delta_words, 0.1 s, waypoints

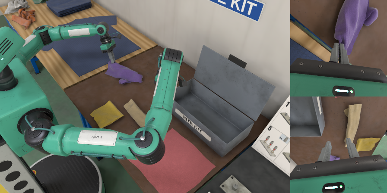R 66 784 811, -14 98 15, -67 2 -74, 40. L -223 947 1252, 23 93 -29, -32 -21 -93, 3. Base. Camera 1012, -1 71 70, 100 2 0

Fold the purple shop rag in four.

R left 10 down 10 away 40 tipnear 2 cw 10 L right 15 down 15 away 5 open 3 B500500500
